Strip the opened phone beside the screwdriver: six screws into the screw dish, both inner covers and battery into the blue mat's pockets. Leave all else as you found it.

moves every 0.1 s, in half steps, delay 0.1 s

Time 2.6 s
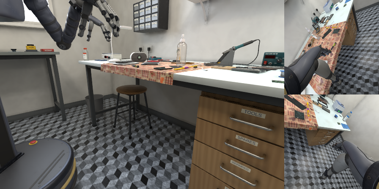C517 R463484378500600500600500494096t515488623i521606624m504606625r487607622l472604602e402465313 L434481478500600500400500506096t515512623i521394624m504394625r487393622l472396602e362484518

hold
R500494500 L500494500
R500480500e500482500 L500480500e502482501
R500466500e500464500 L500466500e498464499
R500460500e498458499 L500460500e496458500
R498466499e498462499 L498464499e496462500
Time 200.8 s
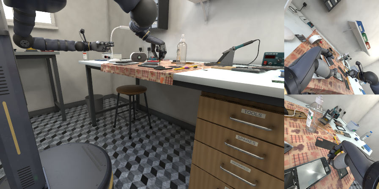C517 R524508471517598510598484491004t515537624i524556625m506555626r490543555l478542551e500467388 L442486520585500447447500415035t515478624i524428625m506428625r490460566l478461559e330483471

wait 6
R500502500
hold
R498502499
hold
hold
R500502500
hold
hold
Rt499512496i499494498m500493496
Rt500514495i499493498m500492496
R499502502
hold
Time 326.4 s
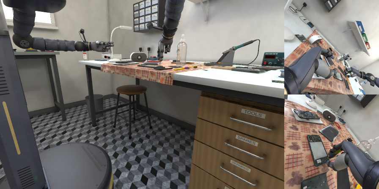C517 R526508471494599515501485599018t515530624i524563625m507563626r490540566l479539560e522429370 L441486520585500447447500415035t515478624i524428625m506428625r490460566l478461559e330483471

R494522494496528502500e495524490
R495522497496534502500e486560474
R498522496497542501500
R502522494497546501500
R500522496497546501500
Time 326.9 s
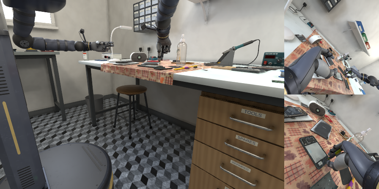C517 R525508471498599516531485594017t515530624i524563625m507563626r490540566l479539560e520436365 L441486519585500447447500415035t515478624i524428625m506428625r490460566l478461559e330483471

R497522498496558500500
R496522500496582500500
R494520501497598501500
R494520501499604502500
R495520504497606501500
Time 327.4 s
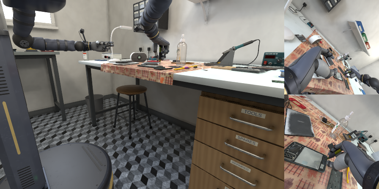C517 R525508471508599514582486555018t515530624i524563625m507563626r490540566l479539560e513453371 L441486519585500447447500415035t515478624i524428625m506428625r490460566l478461559e330483471

R497520505497604501500e442542615
R495520504497574501500e458522584
R496520500496522502500
R500520496496492502500
hold
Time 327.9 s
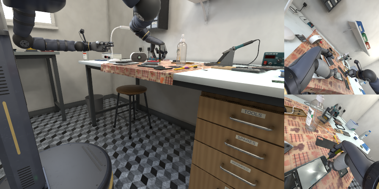C517 R524508472515599506598486489017t515530624i524563625m507563626r490540566l479539560e503461392 L441486520585500447447500415035t515478624i524428625m506428625r490460566l478461559e330483471

R500520496
hold
hold
hold
hold
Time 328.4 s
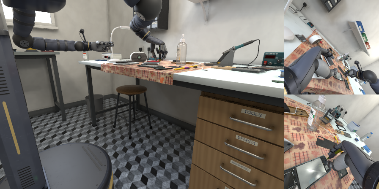C517 R524508472515599507599486493017t515530624i524563625m507563626r490540566l479539560e504461390 L441486520585500447447500415035t515478624i524428625m506428625r490460566l478461559e330483471

hold
hold
hold
R503520499501500498500
R503520502503498495500
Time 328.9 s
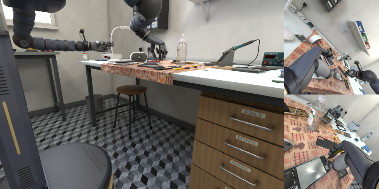C517 R524508472515599507599486493017t515530624i524563625m507563626r490540566l479539560e504461390 L441486520585500447447500415035t515478624i524428625m506428625r490460566l478461559e330483471

hold
hold
R503520499
hold
hold
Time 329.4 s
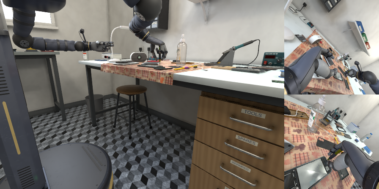C517 R524508473518598509598483493017t515530624i524563625m507563626r490540566l479539560e504461390 L441486519585500447447500415035t515478624i524428625m506428625r490460566l478461559e330483471

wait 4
Rt500505500i500495500m500494500
hold
Ri500495500m500494500
Rt500504500i500496500
Rt500504499i499498499m500497498l500500499
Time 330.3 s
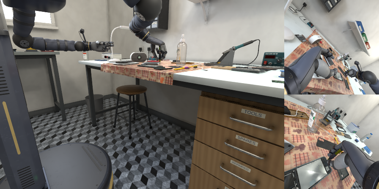C517 R524508473518598509598483493008t515535624i524558626m507558626r490540566l479539560e504461390 L441486519585500447447500415035t515478624i524428625m506428625r490460566l478461559e330483471

Rt501511496i499495498m499494497r500501498l500500498
Rt502518493i498492496m499491495r500500497l500500497
Rr500500497l501500497
Rt502518493i498490496m500491496r500500497
Rr500500497l501501498
Ri498491497r500500497l500500498
R501520498r500500497l500500498
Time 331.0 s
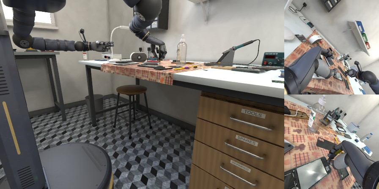C517 R524508473518598509598483493004t515537624i524556625m507556625r490540561l479540555e504461390 L441486519585500447447500415035t515478624i524428625m506428625r490460566l478461559e330483471

Rr500500497l500500498
hold
Rr499501498l500501498
hold
hold
Rr500501499l500501499
hold
hold
Rr500502499
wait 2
R500510500
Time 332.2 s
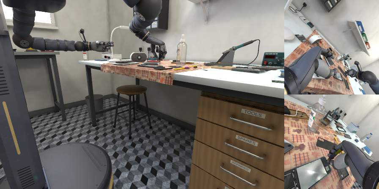C517 R524508473518598509598483493004t515537624i523556625m507556625r490543556l478541551e504461390 L441486519585500447447500415035t515478624i524428625m506428625r490460566l478461559e330483471

R500502500
R502498501
R500496500
hold
hold
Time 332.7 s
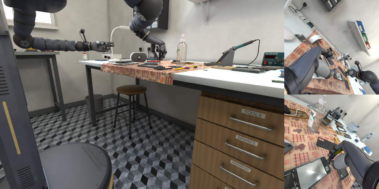C517 R524508473517598508598483494004t515537624i524557625m507556625r490543556l478541551e504461390 L442486520585500447447500415035t515478624i524428625m506428625r490460566l478461559e330483471

hold
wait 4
R502498501500504500500
R503496502499504502500
hold
hold
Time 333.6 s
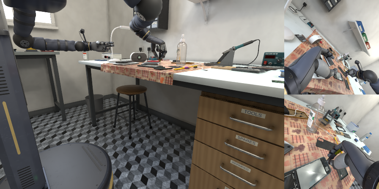C517 R525507473517598508598484492004t515537624i524557625m507555625r490543556l478541551e504461391 L442486520585500447447500415035t515478624i524428625m506428625r490460566l478461559e330483471

hold
hold
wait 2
R500500500498516499500
R499500502498532499500
R498500503500536500500
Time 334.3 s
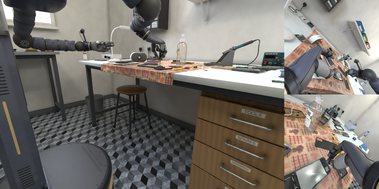C517 R525507473517598505597484484004t515537624i524557625m507555625r490543556l478541551e503461393 L442486520585500447447500415035t515478624i524428625m506428625r490460566l478461559e330483471

R501502503500532500500
R500500500500520500500t501517493i498490496m499492496l500501500
hold
hold
R500500500t500511496i499493497m499495498
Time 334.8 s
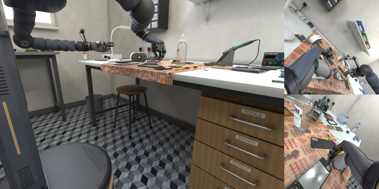C517 R525507473518598502592484465004t515537624i524557625m506556625r490543556l478542551e498462400 L442486520585500447447500415035t515478624i524428625m506428625r490460566l478461559e330483471

hold
hold
hold
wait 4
R502500501
R502502501
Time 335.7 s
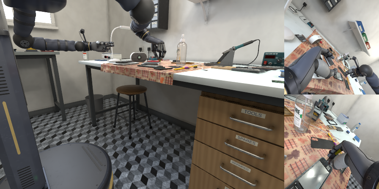C517 R525507473518598502592484466004t514537624i524556625m506556625r490543556l478542551e498462400 L442486520585500447447500415035t515478624i524428625m506428625r490460566l478461559e330483471

R500502500
hold
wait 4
R500502500
hold
hold
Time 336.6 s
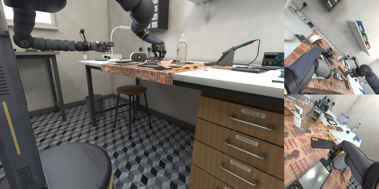C517 R525508473518598502592484466004t514537624i524556625m506556625r490543556l478542551e498462400 L442486520585500447447500415035t515478624i524428625m506428625r490460566l478461559e330483471

hold
R500502500
R500504500
hold
Rt502513495i498493497m500494497
Rt503515494i498492497m500493496
Rt503517494i498491497m500492496
hold
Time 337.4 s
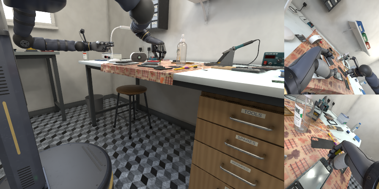C517 R525508473518598502592484466003t515537623i524556625m506555625r490543556l478542551e498462400 L442486520585500447447500415035t515478624i524428625m506428625r490460566l478461559e330483471

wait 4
R501502498
R501500498
hold
Rt502513495i498492497m500495497
R500502500t502510496i498494497m500496498
R500504500
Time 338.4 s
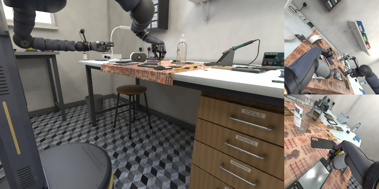C517 R525508473518598502593484466003t515537624i524556625m506555625r490543556l478542551e498462400 L442486520585500447447500415035t515478624i524428625m506428625r490460566l478461559e330483471

Rt502511496
Rt502514495i498492497m500494497
Rt502516495i498491497
Rt502517494i498490497m499493497
Ri498490496
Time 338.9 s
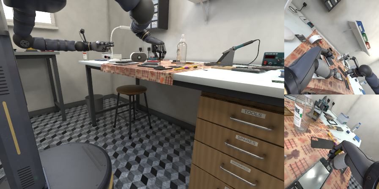C517 R525508473518598502592484465004t515537624i524556625m507556625r490543556l478542551e498463400 L442486520585500447447500415035t515478624i524428625m506428625r490460566l478461559e330483471

hold
hold
hold
hold
hold
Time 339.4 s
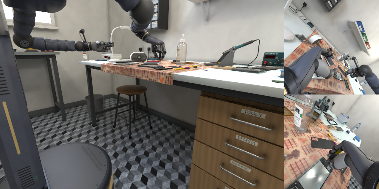C517 R525508473518598502592484466003t515538624i524556625m505555625r490543556l478542551e498463400 L442486520585500447447500415035t515478624i524428625m506428625r490460566l478461559e330483471

R498502499e504494500
R498500499
Rt502518493i497490496m500492496
Rt502512496i498492498m501495498
R501502498
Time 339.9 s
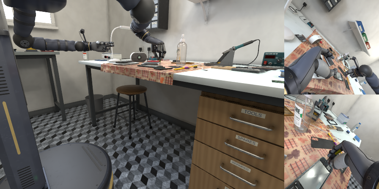C517 R525508473518598502592484466003t515538624i524556625m505555625r490543556l478542551e499462400 L442486520585500447447500415035t515478624i524428625m506428625r490460566l478461559e330483471

R501504498i498492497
Rt501512496
hold
hold
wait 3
R500514500
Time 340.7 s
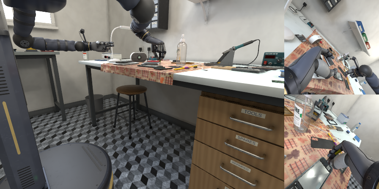C517 R525508473518598502592484465003t515537624i524556625m507555626r490543556l478542551e499462400 L442486520585500447447500415035t515478624i524428625m506428625r490460566l478461559e330483471

R498520499500502500500
R498522499
hold
Ri498494498m499493497
hold
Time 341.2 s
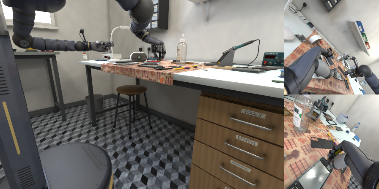C517 R525508473519598502592483464003t515537624i524556625m507556625r490543556l478542551e498462401 L441486519585500447447500415035t515478624i524428625m506428625r490460566l478461559e330483471

Rt501513495m499493496
hold
hold
Rt502516494i498491497m500492496
Rt502518493i498490496m500491496
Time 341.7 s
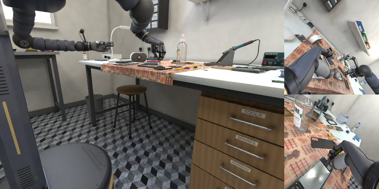C517 R524508473519598503592483465003t515538624i524556625m505555625r490543556l478542551e498462401 L441486519585500447447500415035t515478624i524428625m506428625r490460566l478461559e330483471

hold
hold
hold
hold
hold
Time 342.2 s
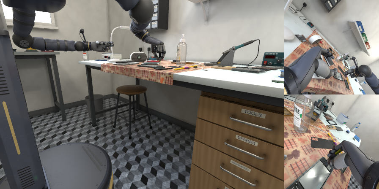C517 R524508473519598503592483465002t516538624i524556625m506554625r490543556l478542551e498462401 L441486519585500447447500415035t515478624i524428625m506428625r490460566l478461559e330483471

Rt501517494i498491497m500492496
hold
R501516498
R500508500t500514495i498491497m500493497
R500502500t499512495i498492497m499494497
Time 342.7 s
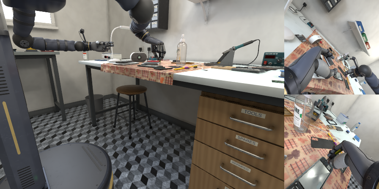C517 R524508473519598502592483465002t517538624i524557626m506554625r490543556l478542551e498462401 L441486520585500447447500415035t515478624i524428625m506428625r490460566l478461559e330483471

R500500500t499511496i498493497m499495497
Rt499509497m500495498
R500500500t499510497
Rt499508497i499495498m500497498
hold
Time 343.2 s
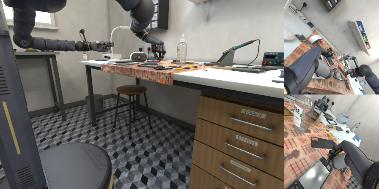C517 R524508473518598502592484465003t517538624i524557625m506554625r490543556l478542551e498462401 L442486520585500447447500415035t515478624i524428625m506428625r490460566l478461559e330483471

Rt499508497
Rt499509497i498494498m500496498
Rt500512496i498493498m500495498
hold
Ri498492497m500494497
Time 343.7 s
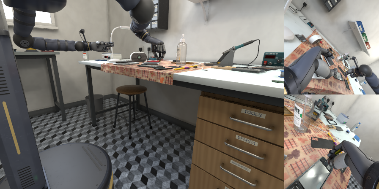C517 R524508473518598502592484465003t517538624i524557626m506554625r490543556l478542551e498462401 L442486520585500447447500415035t515478624i524428625m506428625r490460566l478461559e330483471

hold
Rt499510497i499493498m500495498
hold
hold
Rt499508497i498495498m500496498
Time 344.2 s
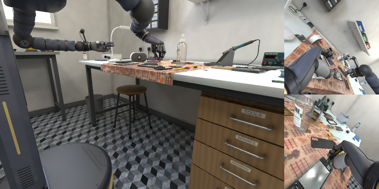C517 R524508473518598502592484465003t517538624i525556626m506554625r490543556l478542551e498462401 L442486520585500447447500415035t515478624i524428625m506428625r490460566l478461559e330483471

Rt499506498i498496498m500497498
Rt499504499i499497499m500498499r500500501l501499501
R501500498r500499502
Rt499506498i499495499
hold
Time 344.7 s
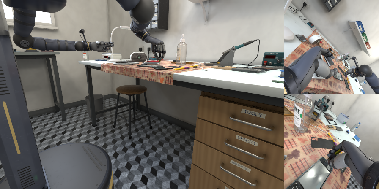C517 R525508473518598502592484465004t517537624i524557626m506555625r490542557l479541552e498462401 L442486520585500447447500415035t515478624i524428625m506428625r490460566l478461559e330483471

Rt499505498i499496498l500500501
Rt499504499i499497499
Rr500500501
Rt500507498i499496498
Rt500506498i499496498
hold
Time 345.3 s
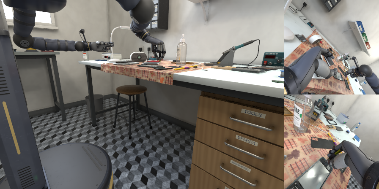C517 R525508473518598502592484465004t517537624i524557625m506555625r490542559l478541553e498462401 L442486520585500447447500415035t515478624i524428625m506428625r490460566l478461559e330483471

hold
Rt500508498i498495499m500496498r500500499
Rl500500499
Rt500509497i498494498r499501498
Rt500507497
Rt499506498i499495498m500497498
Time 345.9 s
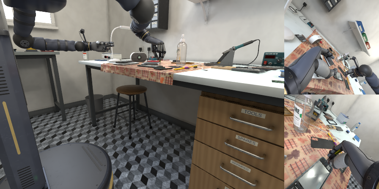C517 R525508473518598502592484465003t517537624i524557626m506554625r490542557l478541552e498462401 L442486520585500447447500415035t515478624i524428625m506428625r490460566l478461559e330483471

Rt499505499i499496499m500497499r500500501
R499500497t500508498i499495499l501500501
Ri499495498m500496498r501500500l501500500
Rt500506498i499495498m500497498r500500499
R500502500t499505499i499496499r500499500
Rt499504499m500498499r500499501l500500501
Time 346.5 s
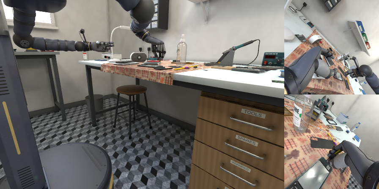C517 R525508473518598502592484465003t517537624i524557626m506554625r490543557l479541552e499462400 L442486520585500447447500415035t515478624i524428625m506428625r490460566l478461559e330483471

R500504500r500499502l500499502
Rr500500502
Rt499503499i499497499r500500502l501499502
Rm500499500
Rt499502499r500499502l500500502
Ri499498499r500499502l500500502
Rt499502499r500499502
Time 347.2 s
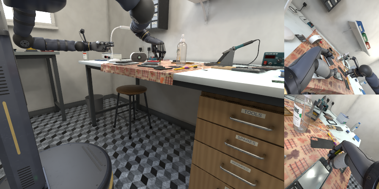C517 R525508473518598502592484465004t517536624i524557626m506555626r490541561l479540555e498462400 L442486520585500447447500415035t515478624i524428625m506428625r490460566l478461559e330483471

Rr500500502
Rt499505499i499496499m500498499r500500501
Rt500508498i499495498m500497498r500501499l500500499
Rt500509497i499494498m500496498r500500497l500501498
Rt500507497i499495498m500497498
Rt500506498r500500497l501501498
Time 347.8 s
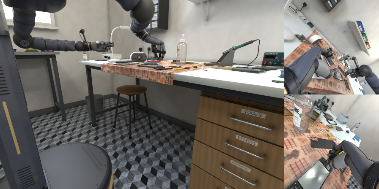C517 R525508473518598502592484465003t517537624i524557626m506554625r490541561l478540555e498462400 L442486520585500447447500415035t515478624i524428625m506428625r490460566l478461559e330483471

R500502500t500507498l500500498
R499500502t500511497i498494498m500495498r500501498
Rt501514495i498492497m500494497r500501498l500501498
Rt500510497i499494498m500496498
R500502500t500507497r499501498l500501498
R502504501t500506498i499495498
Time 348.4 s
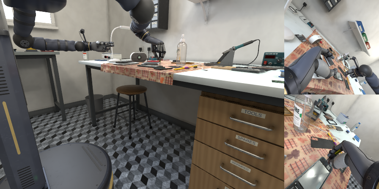C517 R524508473518598502592484465003t517538624i524557626m506554625r490542558l478542552e498462401 L442486520585500447447500415035t515478624i524428625m506428625r490460566l478461559e330483471

Rm500497498
Rt500509497i498495498m500496498l501500500
Rt500512496i498493498m500495498
Rt501515495i498492497m500493497
Ri498491497
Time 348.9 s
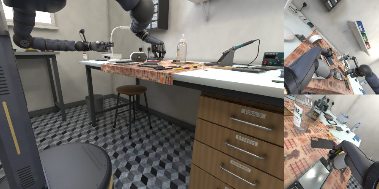C517 R525508473518598502592484465003t517538624i524557626m506554625r490542556l478542551e498462401 L442486520585500447447500415035t515478624i524428625m506428625r490460566l478461559e330483471

Rt501513495i498492497
Rt501512496m500494497
Rt500510497i498493498m500495498
Ri498494498r500501499
Rt500509497m500496498
Rt500507498i499495498
R500508500t500505498i499496498m500497498r500500501
R499516497i499496499m500498499r500499502l500499501
R499522497t500506498m500497499l500499502
Rt500509497i498494498m500496498
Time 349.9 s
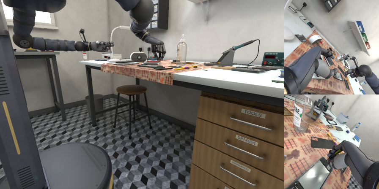C517 R524508473519598502592483465003t517537624i524557626m506554625r490543557l478542551e498462401 L442486520585500447447500415035t515478624i524428625m506428625r490460566l478461559e330483471

Rt500513496i498492497m500494497l501500500
Rr500501499
Rl500501499
Rr500501498l500501499
Rt499511496
Rt499510497i498493498m500495498
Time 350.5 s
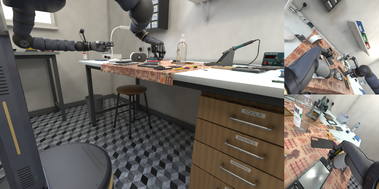C517 R524508473519598503592483465002t517538624i524557626m506554625r490543557l478542551e498462401 L441486519585500447447500415035t515478624i524428625m506428625r490460566l478461559e330483471

Rt499509497
Rm500496498
Rt499508498i499494498
Rt499507498m500497499
Rt499506498i499495498
Rt499505498
Rm500497499r500499501l500499501
Rt499506498r500499502
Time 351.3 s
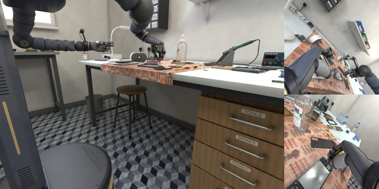C517 R524508473519598503592483465003t517537624i524557626m506554625r490543556l478542551e498462401 L441486519585500447447500415035t515478624i524428625m506428625r490460566l478461559e330483471

Rt499509497i498494498m500496498r500500501
Rt499512496i498492497m499494497l501500500
Rr500501499
R502520497l500501499
Rt500513496i498492497r500500499
